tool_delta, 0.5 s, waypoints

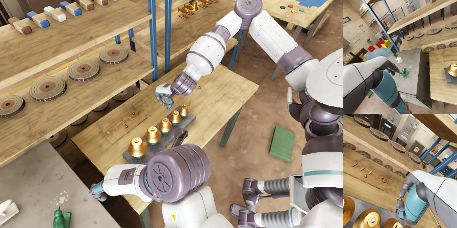R -19 836 753, 0 100 1, -65 -1 76, 0, tips 24 42 133, 27 70 136, 9 56 78. L -91 555 187, 0 100 1, 99 0 -10, 119, tips 21 14 152, 30 -130 154, 6 -130 154. Base. Camera 992, 2 77 64, 100 -3 0

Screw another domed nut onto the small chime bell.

R470456510501502431500t501509497i502492495m500500500 L500501501500500501500 B500500500
